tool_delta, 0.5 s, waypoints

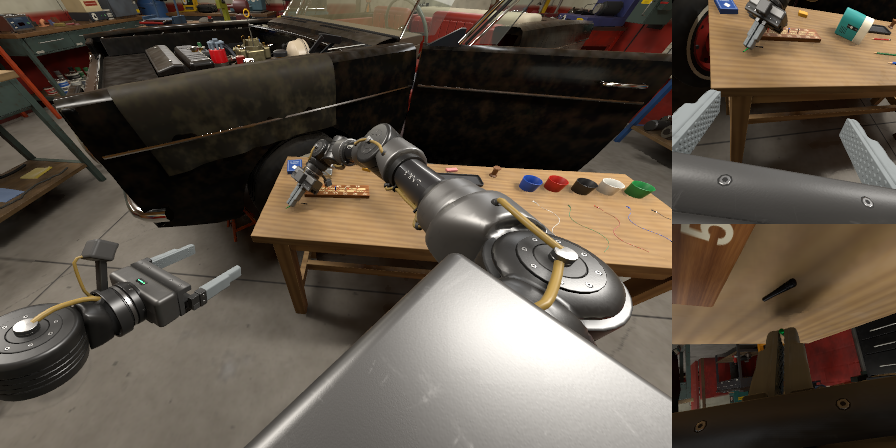R -159 536 606, -59 66 -48, 64 2 -77, 3. L -236 355 234, 41 41 81, 90 -4 -44, 110. Camera 564, 0 73 68, 100 0 0

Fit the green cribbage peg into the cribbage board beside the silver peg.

R523533419504558481497 L500501499500500500500
